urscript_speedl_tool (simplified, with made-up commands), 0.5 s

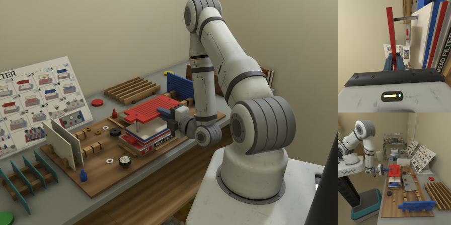R -24 554 948, -71 4 70, 3 100 -3, 9. Base. Camera 703, 1 50 86, 100 -1 0

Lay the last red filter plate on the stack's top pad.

speedl(in_tool([0.000, 0.039, 0.002, -0.07, 0.00, 0.01]), a=5)
rq_move(255)
set_base([0.000, 0.000, 0.000])
